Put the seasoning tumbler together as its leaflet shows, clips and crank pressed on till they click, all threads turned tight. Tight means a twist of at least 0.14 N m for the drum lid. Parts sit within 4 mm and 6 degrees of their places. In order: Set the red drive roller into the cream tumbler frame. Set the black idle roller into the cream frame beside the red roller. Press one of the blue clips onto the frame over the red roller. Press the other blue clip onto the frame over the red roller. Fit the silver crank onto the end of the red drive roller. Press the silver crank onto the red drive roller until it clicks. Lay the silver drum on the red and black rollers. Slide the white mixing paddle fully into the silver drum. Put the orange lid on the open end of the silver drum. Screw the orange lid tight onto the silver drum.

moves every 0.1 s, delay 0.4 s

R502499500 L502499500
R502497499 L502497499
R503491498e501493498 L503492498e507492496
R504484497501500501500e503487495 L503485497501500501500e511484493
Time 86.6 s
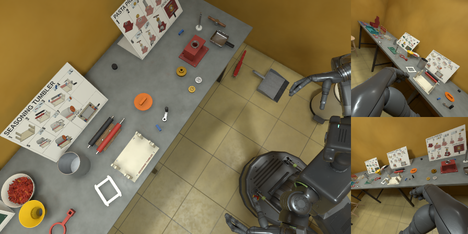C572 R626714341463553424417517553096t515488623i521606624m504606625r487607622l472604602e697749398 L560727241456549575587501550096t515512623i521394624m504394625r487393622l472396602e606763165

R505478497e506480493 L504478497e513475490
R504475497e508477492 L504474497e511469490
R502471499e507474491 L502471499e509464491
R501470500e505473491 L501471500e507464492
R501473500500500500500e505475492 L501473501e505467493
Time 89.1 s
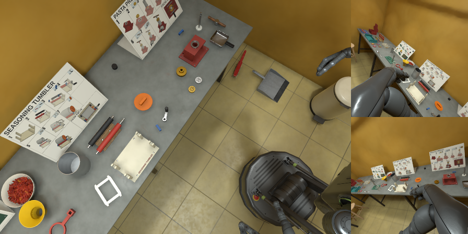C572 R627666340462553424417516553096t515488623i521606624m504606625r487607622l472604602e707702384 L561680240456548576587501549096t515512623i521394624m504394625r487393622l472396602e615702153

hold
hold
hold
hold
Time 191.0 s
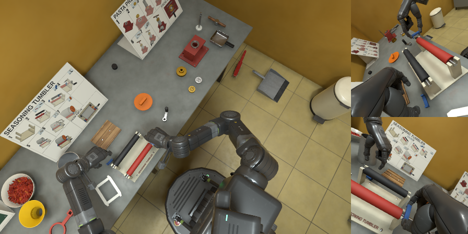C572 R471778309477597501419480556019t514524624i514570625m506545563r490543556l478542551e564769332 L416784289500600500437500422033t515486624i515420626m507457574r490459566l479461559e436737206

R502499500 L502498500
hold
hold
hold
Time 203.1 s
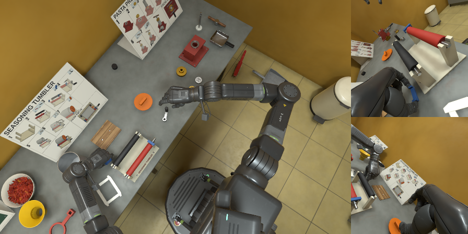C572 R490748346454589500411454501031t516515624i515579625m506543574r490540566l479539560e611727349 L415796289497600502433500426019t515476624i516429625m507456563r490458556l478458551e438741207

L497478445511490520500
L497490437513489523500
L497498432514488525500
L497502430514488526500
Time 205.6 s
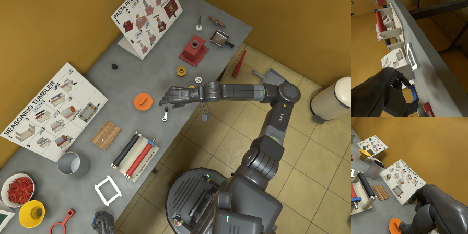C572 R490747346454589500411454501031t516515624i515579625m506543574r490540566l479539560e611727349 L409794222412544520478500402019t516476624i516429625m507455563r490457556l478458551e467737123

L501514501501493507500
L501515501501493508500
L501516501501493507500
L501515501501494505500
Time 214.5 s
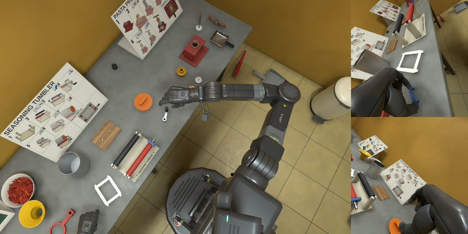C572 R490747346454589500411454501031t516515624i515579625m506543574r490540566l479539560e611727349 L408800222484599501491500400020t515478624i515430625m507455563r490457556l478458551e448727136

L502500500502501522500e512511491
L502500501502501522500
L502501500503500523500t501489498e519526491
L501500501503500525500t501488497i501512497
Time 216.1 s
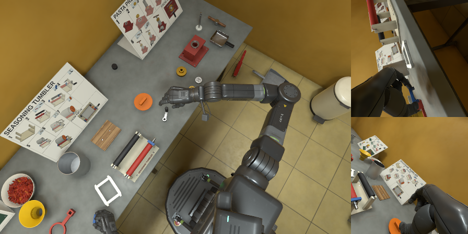C572 R490747346454589500411454501031t516515624i515579625m506543574r490540566l479539560e611727349 L408799222412547508491500400020t515478624i516430625m507455563r490457556l478458551e469744126

L500509500
L500511500500500501500
L499510500500500501500
L500508500
L499505500
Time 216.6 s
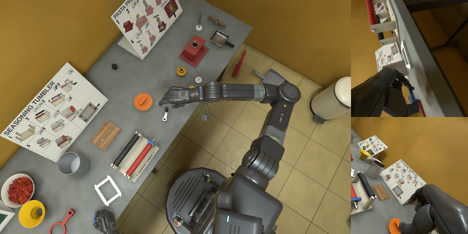C572 R490747346454589500411454501031t516515624i515579625m506543574r490540566l479539560e611727349 L408800222412547508491500400020t515478624i516430625m507455563r490457556l478458551e470746126

hold
Lt501489498
Lt501486497i501513496
Lt502483496i502516495
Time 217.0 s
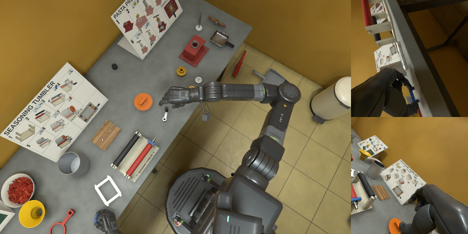C572 R490747346454589500411454501031t516515624i515579625m506543574r490540566l479539560e611727349 L408804222411545508491500400020t515478624i516430625m507455563r490457556l478458551e472749127

Lt502480495i502519494
Lt502485497i502514497
Lt501493499i501506499
Lt500501500i501500500
Lt500501500i500499500
Lt500502500i500499500
Lt500502500i500498500
Lt500504500i500496500
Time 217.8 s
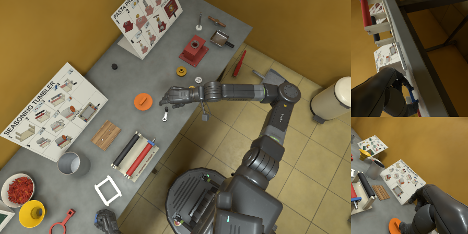C572 R490747346454589500411454501031t516515624i515579625m506543574r490540566l479539560e611727349 L408804222411545508491500400021t515478624i515430625m507455563r490457556l478458551e472750127

Lt500506500i500493500m500501505r500500503l501502502
Lm500502507r500501504l500501503
Li500496500m500502507r500502507l500502506
Lm499500506r500501504l500500504
Lr500500503l500500502
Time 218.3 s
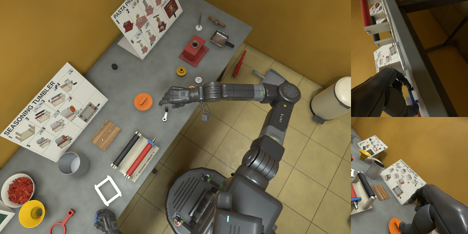C572 R490747346454589500411454501031t516515624i515579625m506543574r490540566l479539560e611727349 L408804222411545508491500400026t515482624i515426625m507455563r490457556l478458551e472750127

Lm500499503r500500502l501500502
Lr500500502
Lr500500502
Ll500500501
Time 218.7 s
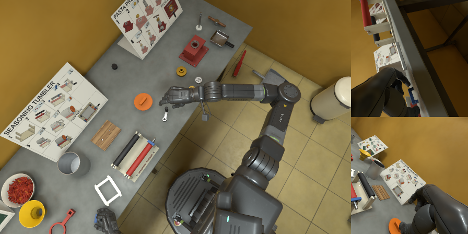C572 R490747346454589500411454501031t516515624i515579625m506543574r490540566l479539560e611727349 L408804222411545508491500400032t515486624i515421625m507457570r490459562l478460556e472750127

Lr500501501
L500499500500500499500r500501501l500501501
L500499500500500498500
L499498501499500495500
L498497501499500490500
L496495501498500484500
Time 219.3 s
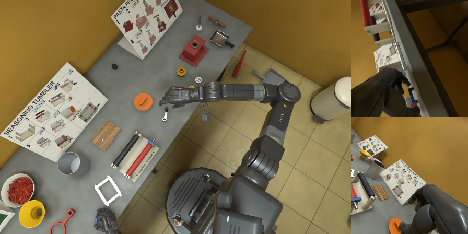C572 R490747346454589500411454501031t516515624i515579625m506543574r490540566l479539560e611727349 L408804222411545508491500400033t515487624i515420625m506456574r490459565l478460559e472750127

L496495500498500479500
L495495500498500477500
L496495499498500477500
L496496499497499478500
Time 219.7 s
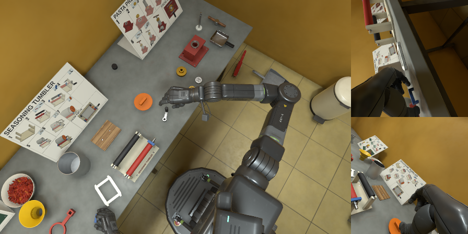C572 R490747346454589501411454501031t516515624i515579625m506543574r490540566l479539560e611727349 L408804222414551507491500400033t515487624i515420625m506456574r490460566l478461560e469746127

L496497500498499478500
L496498501498499479500
L495497501498500479500
L496498501498500478500
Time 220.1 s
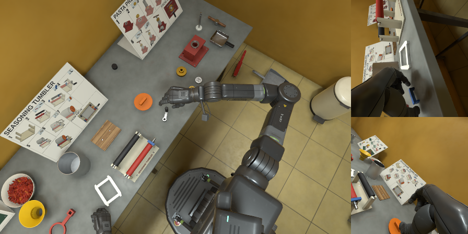C572 R490747346454589501411454501031t516515624i515579625m506543574r490540566l479539560e611727349 L407803223432573506491500400033t515487624i515420625m506456574r490460566l478461560e458733128

L496498501499500477500
L496499501498500476500
L496499502498500475500
L496500503498500477500
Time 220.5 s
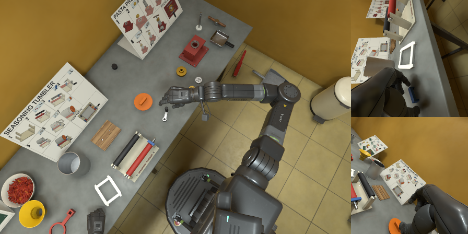C572 R490747346454589501411454501031t516515624i515579625m506543574r490540566l479539560e611727349 L406803222455589503492499400033t515487624i515420625m506456574r490460566l478461560e451726132

L497499502499500480500e489508518
L498500501499500485500
L498499500499500490500
hold
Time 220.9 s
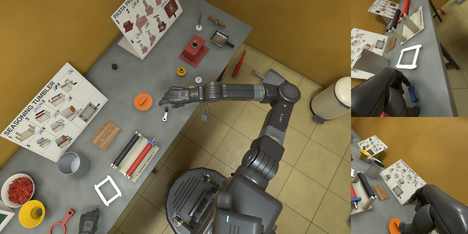C572 R490747346454589501411454501031t516515624i515579625m506543574r490540566l479539560e611727349 L406804222484599501491499400033t515487624i515420625m506456574r490460566l478461560e447727137

L500499500
hold
hold
Lt500497500i500503500
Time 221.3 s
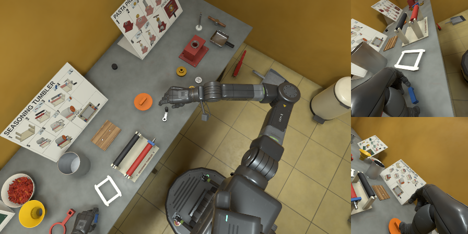C572 R490747346454589500411454501031t516515624i515579625m506543574r490540566l479539560e611727349 L405804222506600500491500400033t515487624i515420625m506456574r490460566l478461560e444730143

Lt500491500i500508500
Lt500488500i500512500
Lt500497500i500503500
Lt501488498i501511498m500500498r500499498l501499498
Lt502477494i503522494m500500497r500500497
Lt503471491i504528491m500500497r500500497l501500497
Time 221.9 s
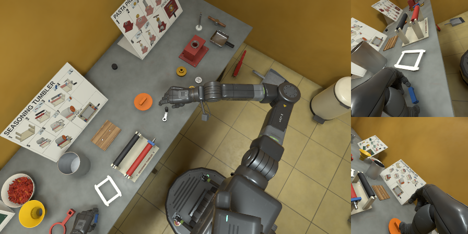C572 R490747346454589500411454501031t516515624i515579625m506543574r490540566l479539560e611727349 L405804222507600499491500400028t515483624i515424625m506456574r490460566l478461560e444730143

Lm500500497r500500497l501500497
Lt503470490i505529490m500500497r500500497
Lm500500497r500500497l500500498
Li503530489m500500497r500500497l500500498
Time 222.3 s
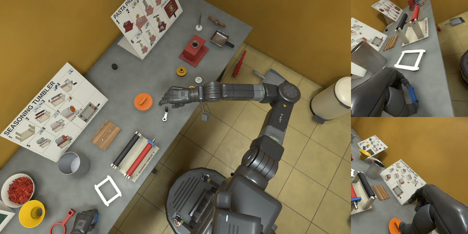C572 R490747346454589500411454501031t516515624i515579625m506543574r490540566l479539560e611727349 L405804222507600499491500400019t515477624i515429625m507456572r490459564l479460558e444730143

Lm500500497l500500498
Lt507471490m500500497r500499497l500499498
hold
Lt505470490i503529490m500499498l500499499
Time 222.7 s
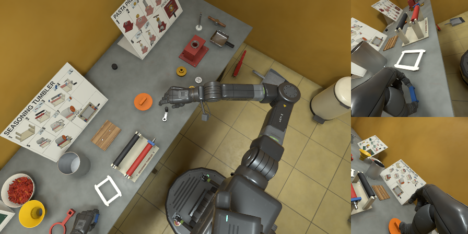C572 R490747346454589500411454501031t516515624i515579625m506543574r490540566l479539560e611727349 L405804222507600499491500400018t514476624i520430625m507456568r490460561l479461555e444730143

L500496500
L501492500m500499498r499499499l500499499
L501485501
L502478502501499500500
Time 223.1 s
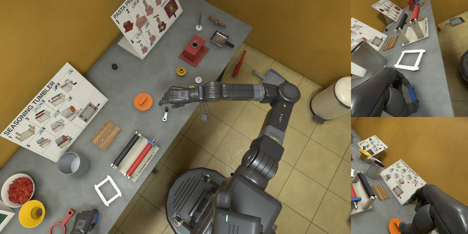C572 R490747346454589500411454501031t516515624i515579625m506543574r490540566l479539560e611727349 L405804222507600499491500400018t516476624i516430625m507456565r490459557l479460552e444730143

L505467505503495501500t501470490r500498499
L509460509505491501500
L515454515509486502500
L520454521511482503500
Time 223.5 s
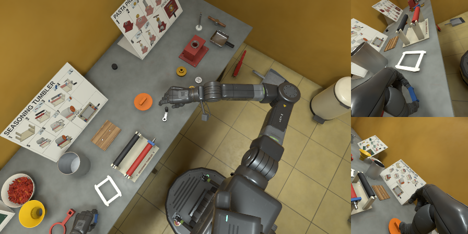C572 R490747346454589500411454501031t516515624i515579625m506543574r490540566l479539560e611727349 L405801222507600499491500400019t517476624i514430625m507455563r490458556l478459551e444729142

L525461525511480504500
L527470529510480503500
L530480532508482501500
L531487535507483501500
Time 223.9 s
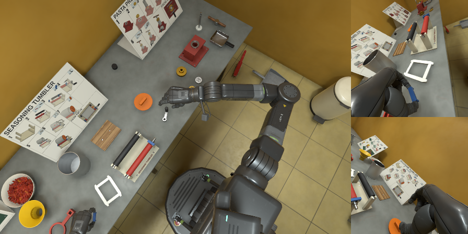C572 R490747346454589500411454501031t516515624i515579625m506543574r490540566l479539560e611727349 L408787226505600506502506400019t516476624i514430625m507455562r490457556l478458551e446723137

L532493536505484501500
L535496540504481500500
L537498544503478499500
L536499545502475498500e484554558
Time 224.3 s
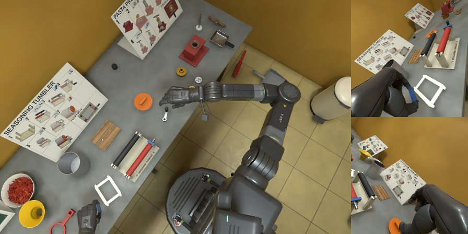C572 R490747346454589500411454501031t516515624i515579625m506543574r490540566l479539560e611727349 L418775237496598520527520406019t516476624i514430625m507455562r490457556l478458551e449719132

L532499542500473498500e487555570
L527502534499474497500
L521505526498477497500
L515510517498483497500
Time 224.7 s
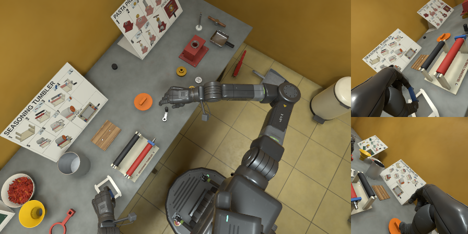C572 R490747346454589501411454501031t516515624i515579625m506543574r490540566l479539560e611727349 L431773253491597523548525416019t516476624i514430625m507455562r490457556l478458551e444729142

L509511510498488498500
L504510504
L501508501499497500500t501470490i505530489
hold
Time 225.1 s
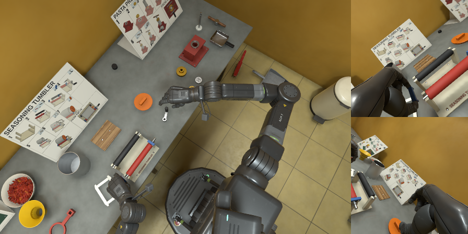C572 R490747346454589500411454501031t516515624i515579625m506543574r490540566l479539560e611727349 L441773266488597521571523434019t516476624i514430625m507455562r490457556l478458551e441748167

L500502499
hold
hold
L500501499t503465487i506535486
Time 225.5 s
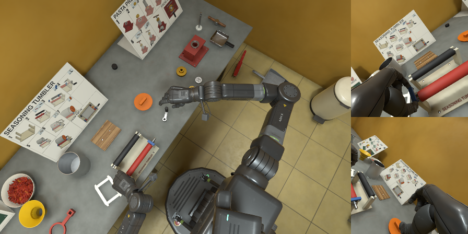C572 R490747346454589500411454501031t516515624i515579625m506543574r490540566l479539560e611727349 L444777270488598517581520445019t515476624i514430625m507455562r490457556l478458551e442753175

L500502499t505458481i508542480
L499504499t505457480i508543479
L499505499500499500500t507455479i506545477
L498504500499499499500t509456480i507545477
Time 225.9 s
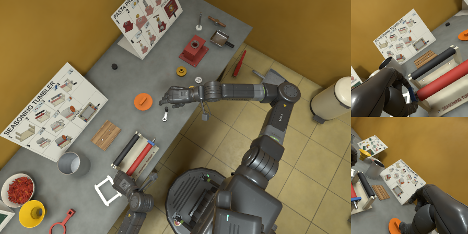C572 R490747346454589500411454501031t516515624i515579625m506543574r490540566l479539560e611727349 L444778270487598517581520445019t514476624i514430625m507455562r490457556l478458551e442753175

L498502501498499497500
L496501502497500494500
L497501502495500491500
L497501501494500490500
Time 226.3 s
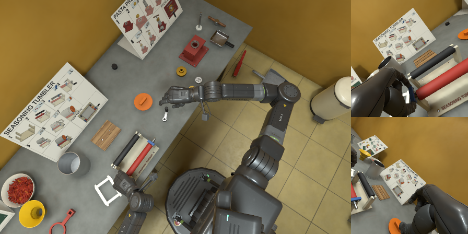C572 R490747346454589500411454501031t516515624i515579625m506543574r490540566l479539560e611727349 L444779270487598517581520445018t511475623i516429625m507455562r490457556l478458551e443754175

L497501501494500491500
L497501500495500494500
hold
L499500499499500499500t509456479
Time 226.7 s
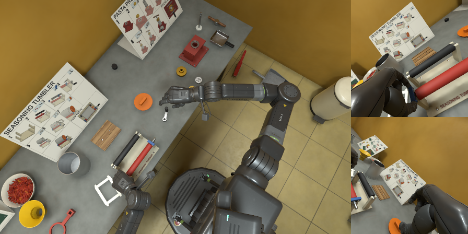C572 R490747346454589500411454501031t516515624i515579625m506543574r490540566l479539560e611727349 L444780270493599513582514445018t512475624i515430625m507455562r490457556l478458551e442753177

hold
hold
hold
L500500500t506453477i509547475
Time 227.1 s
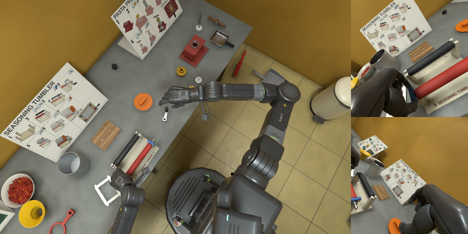C572 R490747346454589500411454501031t516515624i515579625m506543574r490540566l479539560e611727349 L443781271503600506583501445018t513475624i515429625m507455562r490457556l478458551e441752179

L500502500t505453476
L500504499i509548474
L500505499
L499506500
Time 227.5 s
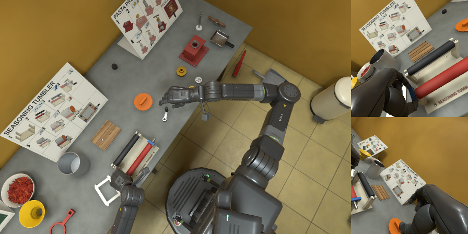C572 R490747346454589500411454501031t516515624i515579625m506543574r490540566l479539560e611727349 L443781270504600506583500445018t516475624i515429625m507455562r490457556l478458551e441752179

L499509500e500500498
L499511500
L499513499
L498514499
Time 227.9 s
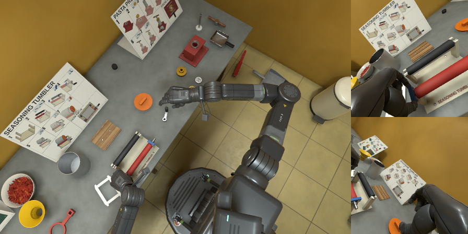C572 R490747346454589500411454501031t516515624i515579625m506543574r490540566l479539560e611727349 L443782270503600506583500445018t514474624i515428625m507455562r490457556l478458551e441753179

L498515499
hold
Li509548476
hold
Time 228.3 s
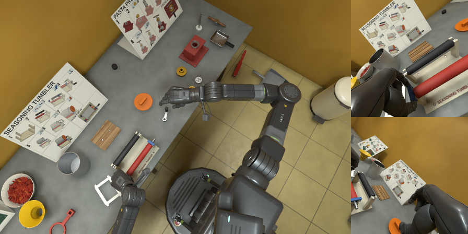C572 R491747346454589501411454501031t516515624i515579625m506543574r490540566l479539560e611727349 L443783270503600507583501444017t513474623i515428624m507455562r490457556l478458551e441752178

hold
L498511499
L498508499
L498504499
L498501499
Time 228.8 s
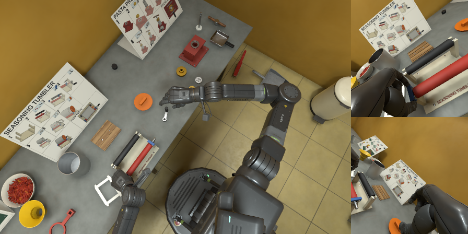C572 R491747346454589500411454501031t516515624i515579625m506543574r490540566l479539560e611728349 L443783270503600507583502444017t513474623i514428624m507455562r490457556l478458551e441752178

L498499500
L498497500
hold
hold
hold
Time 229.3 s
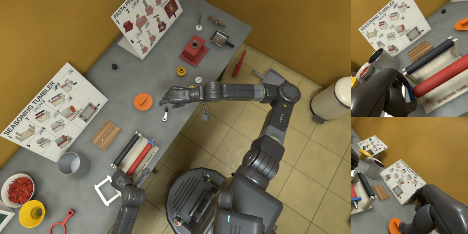C572 R491747346454589500411454501031t516515624i515579625m506543574r490540566l479539560e611727349 L443783270503600506583501444017t513474623i514428624m507455562r490457556l478458551e441752178

Lt503474491i504527492
Lt500501500i500501500
Li500499500
L499499499t500500499i500498500
Lt500500499i500497500
Li500497500
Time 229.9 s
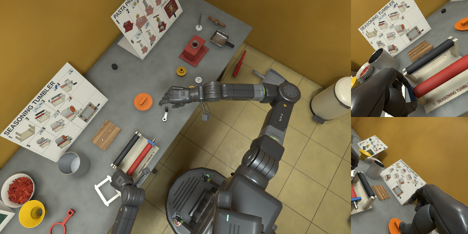C572 R490747346454589500411454501031t516515624i515579625m506543574r490540566l479539560e611727349 L443783270504600506583500444017t513474624i514428624m507455562r490457556l478458551e441752179

Lt501509500i500493500m500501504r500502504l500501501
Lt502510501i500494501m500502507r500501503l501502505
Lt502507501i501497501m500502508r500502507l500501504
Lt501501501i501501501m500500506r500500504l500501503
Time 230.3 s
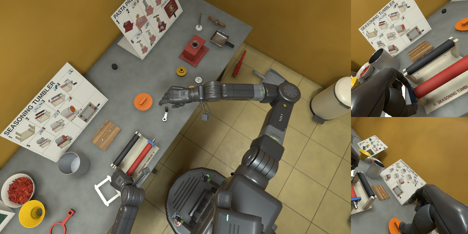C572 R490747346454589500411454501031t516515624i515579625m506543574r490540566l479539560e611727349 L443782271503600506583500444023t513478624i514426624m507455562r490457556l478458551e441752179

L500500499t501498500i501503500m500499505r500500504l500500502
L500501499i500502500r500500502
Lr500500502l501500502
hold
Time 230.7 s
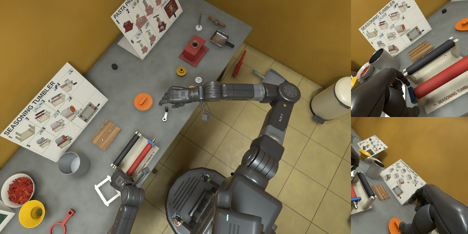C572 R490747346454589500411454501031t516515624i515579625m506543574r490540566l479539560e611727349 L443782270503600506583500445034t514487624i514419625m507457569r490458560l478460555e441752179

Lr500501501l500500502
L500498499r500501501
L500494499r500501501l500500501
L500487499
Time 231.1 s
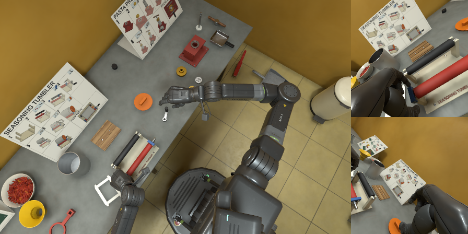C572 R490747346454589500411454501031t516515624i515579625m506543574r490540566l479539560e611727349 L443783270504600506583500445031t515485624i515422625m507456574r490459564l478460557e441752179

L498479498501501500500
L496472495502503501500
L490466489504506504500
L485463481506510506500
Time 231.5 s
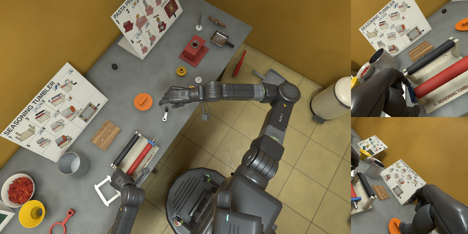C572 R490747346454589500411454501031t516515624i515579625m506543574r490540566l479539560e611727349 L443781270503600506583500445031t515485624i515422625m507456574r490460566l478460559e441752179

L477463472509515508500e497470444
L471466464511519511500e506464423
L467469459513522513500e517457412
L466470457514523513500
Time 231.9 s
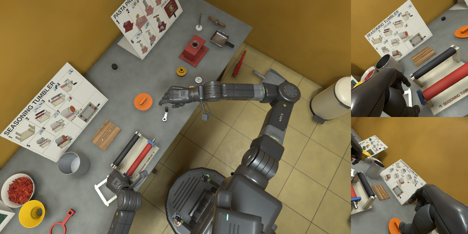C572 R490748346454589500411454501031t516515624i515579625m506543574r490540566l479539560e611727349 L442772269502600508581503442031t515485624i515422625m507456574r490460566l478461559e439748177

L467472460513522512500
L470474465512519511500
L476480473510515509500
L483486482507510507500
